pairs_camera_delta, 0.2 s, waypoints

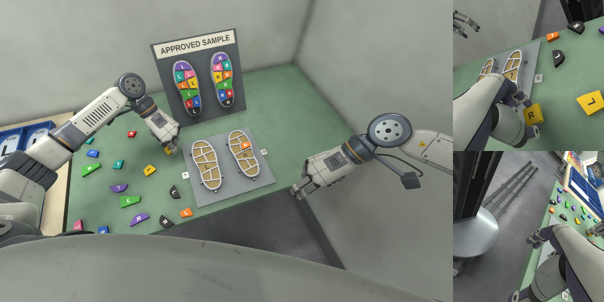R 239 103 549, -1 54 84, -94 28 -19, 86, tips 15 -4 124, 24 98 126, 6 98 126, -10 40 66, -22 39 60. L -197 -10 685, 0 53 85, -80 -51 32, 16, tips 15 -25 124, 15 -69 125, 7 -43 67, -10 -40 59, -21 -40 54. Base. Head 10 57. Camera 624, 0 -54 -84

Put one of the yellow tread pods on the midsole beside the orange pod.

R: position x=+0 y=+0 z=+0 grip=+1 thumb thumb_x=+0 thumb_y=+0 thumb_z=+0 index index_x=+0 index_y=+0 index_z=+0 middle middle_x=+0 middle_y=+1 middle_z=+0 ring ring_x=+0 ring_y=+0 ring_z=+0 little little_x=+0 little_y=+0 little_z=+0 | L: position x=+25 y=-10 z=-14 rotation rx=+0.0 ry=-10.5 rz=-16.4 grip=-15 thumb thumb_x=+1 thumb_y=-10 thumb_z=-2 index index_x=+1 index_y=+11 index_z=-2 middle middle_x=+0 middle_y=+0 middle_z=-3 ring ring_x=+0 ring_y=-1 ring_z=-2 little little_x=+0 little_y=-1 little_z=-2 | base forward=+0 left=+0 turn_left=+0.0
